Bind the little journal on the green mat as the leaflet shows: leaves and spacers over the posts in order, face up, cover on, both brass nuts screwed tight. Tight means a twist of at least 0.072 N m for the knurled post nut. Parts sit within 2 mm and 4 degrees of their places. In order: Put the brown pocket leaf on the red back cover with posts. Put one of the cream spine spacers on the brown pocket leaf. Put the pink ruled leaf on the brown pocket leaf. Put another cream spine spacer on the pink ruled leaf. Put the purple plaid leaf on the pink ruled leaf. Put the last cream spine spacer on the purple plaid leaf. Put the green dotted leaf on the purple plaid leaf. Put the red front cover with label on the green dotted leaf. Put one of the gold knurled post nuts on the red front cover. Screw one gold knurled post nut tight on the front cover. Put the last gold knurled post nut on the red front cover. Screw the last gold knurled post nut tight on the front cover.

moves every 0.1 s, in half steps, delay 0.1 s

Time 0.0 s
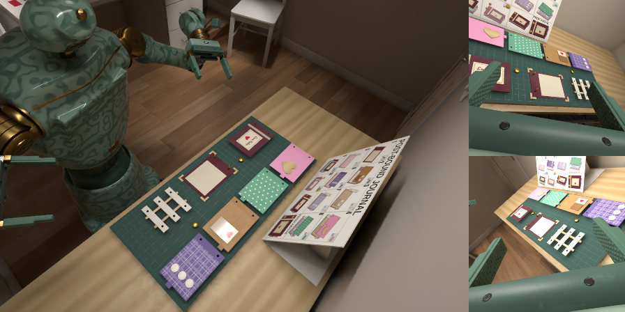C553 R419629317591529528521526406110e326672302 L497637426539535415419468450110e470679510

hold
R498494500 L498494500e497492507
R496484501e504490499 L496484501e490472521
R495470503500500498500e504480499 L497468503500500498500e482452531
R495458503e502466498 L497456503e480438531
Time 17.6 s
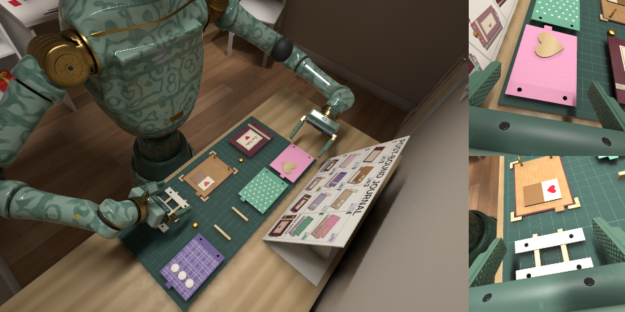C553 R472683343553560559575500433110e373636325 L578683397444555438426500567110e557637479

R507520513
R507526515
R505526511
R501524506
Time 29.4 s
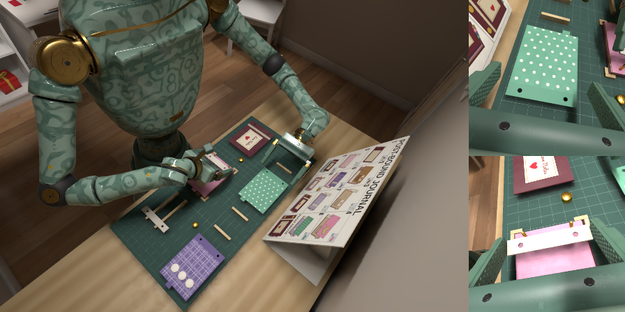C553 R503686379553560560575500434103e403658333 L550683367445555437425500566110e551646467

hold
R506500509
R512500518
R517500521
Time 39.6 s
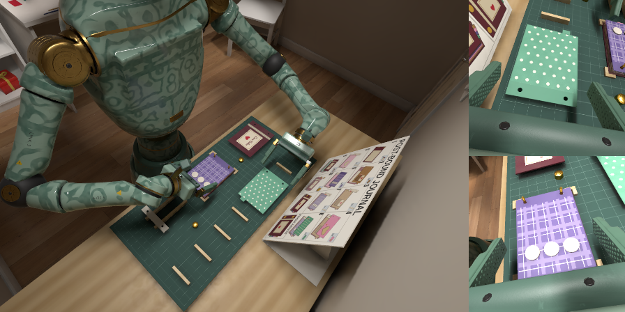C553 R488684362555557561575500433110e387650328 L550683367444555437425500566110e551646467

R429500420497498503500
R429500420
R431500419498500502500
R431502419498500502500
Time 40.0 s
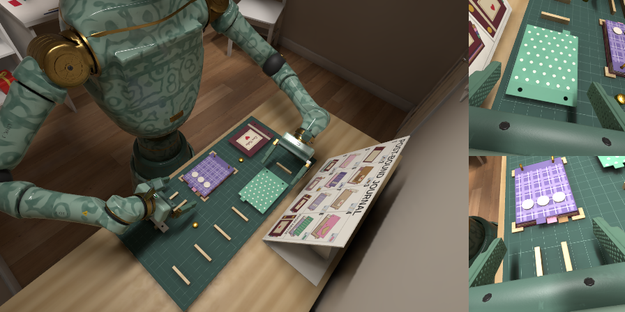C553 R473683345554558561575500434110e375638325 L550683367444555437425500566110e551646467

R433502423497500503500
R439502432
R453500447498500502500
R470500466
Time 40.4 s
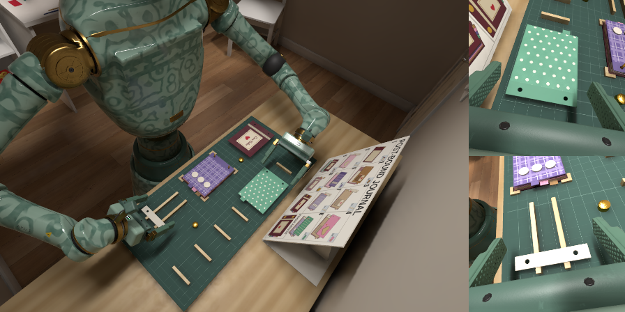C553 R460683330554559560575500433110e367628324 L550683367444555437425500566110e551646467

R484500483
hold
hold
hold
R504510509
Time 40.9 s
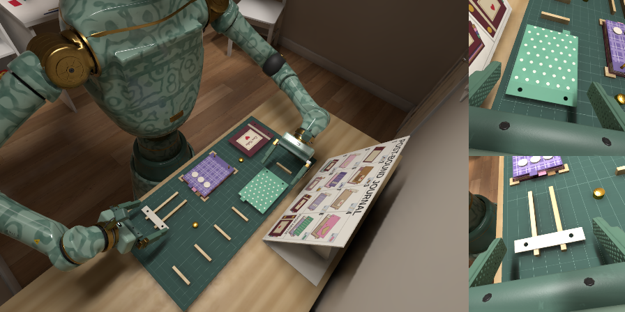C553 R457683326553560560575500433110e366625323 L550683367444555437425500566110e551646467

R507518515
R507524515
R504524509
R503522505
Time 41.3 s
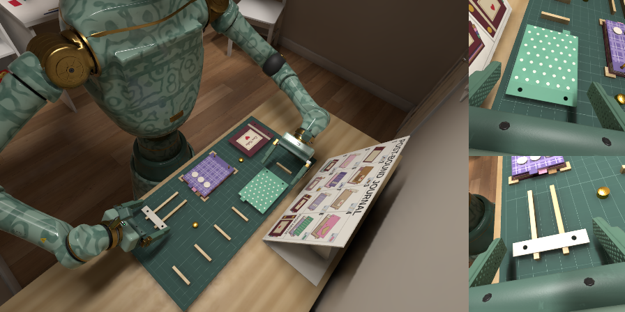C553 R458687328553560560575500433110e367628324 L550683367444555437425500566110e551646467

R500518502
R500510500
hold
hold
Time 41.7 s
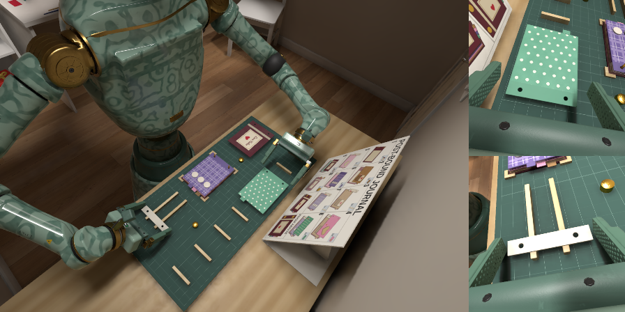C553 R458690329553560560575500433110e368631325 L550683367444555437425500566110e551646467

R500500500500500500492
hold
R498500500500500500492
hold
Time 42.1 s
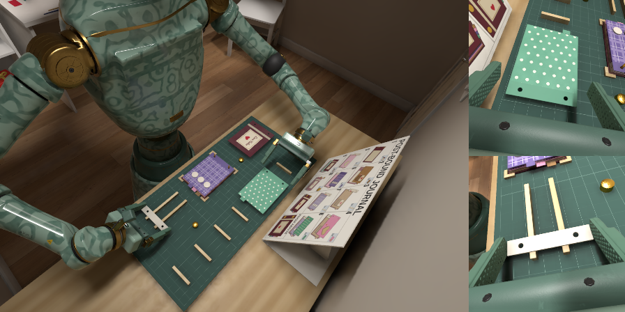C553 R459691329553560560575500433104e368631325 L550683367444555437425500566110e551646467

hold
hold
R500482502
R506468507
R522464526
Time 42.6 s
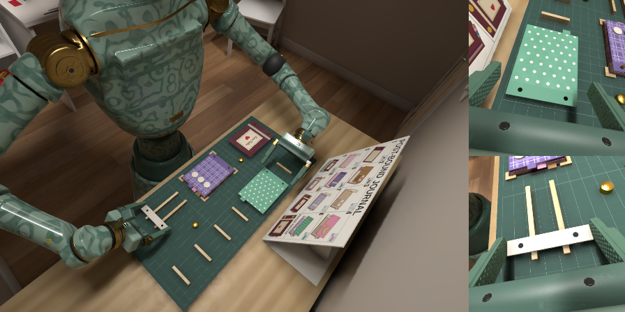C553 R459688329553560560575500433103e368630325 L550683367444555437425500566110e551647467

R540472548
R556484567
R566492575e532550507
R569496579
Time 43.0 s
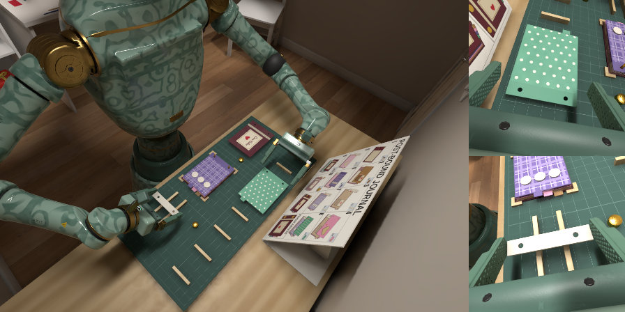C553 R468684340553560560575500434103e370632324 L550683367444555437425500566110e551646467

R569498581
R569498581
R569498581
R569498579502498498500
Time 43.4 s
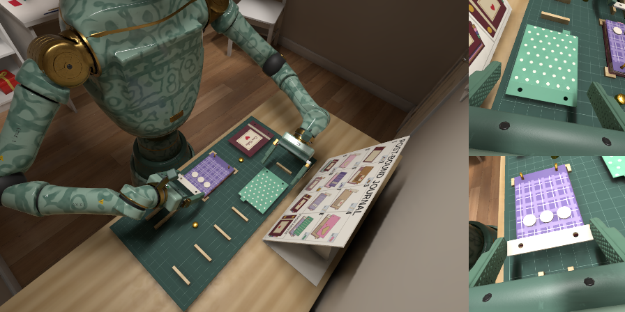C553 R483684356553560560575500434103e380643326 L550683367444555437425500566110e551647467

R569500579
R564504574
R559506569
R544506551e549532526
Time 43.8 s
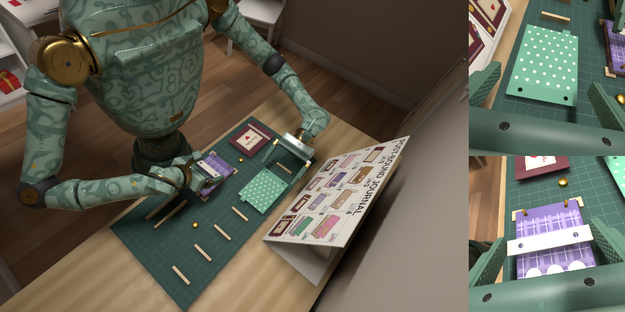C553 R497685373552560561576500435103e395653329 L550683367444555437425500566110e551647467

R528506535
R512504516
hold
hold
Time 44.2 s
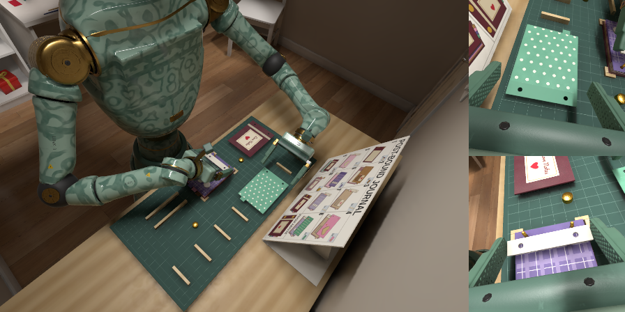C553 R503686379553560560576499435103e403658333 L550683367444555437425500566110e551646467

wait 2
R506500509
R514500515500502500500 L498502500
R519500520 L496512499
R517502521 L493522495
